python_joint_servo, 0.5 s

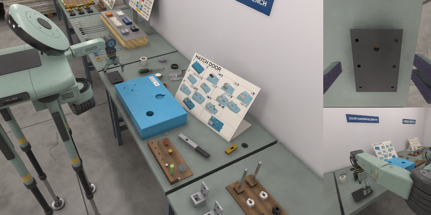R joints -106 101 84 103 78 93 92, 521 393 56, 0 0 -100, -100 1 0, 112. Torso joints 607. Base. Camera 156 -1061 1042, 34 66 -67, 89 -45 0
arm.servo_j([-1.848, 1.755, 1.469, 1.806, 1.366, 1.626, 1.606])
arm.gripper.move(0.112)
torso.move(0.607)
base.move(0.000, 0.000, 0.000)

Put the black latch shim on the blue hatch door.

arm.servo_j([-1.846, 1.719, 1.517, 1.828, 1.413, 1.585, 1.584])
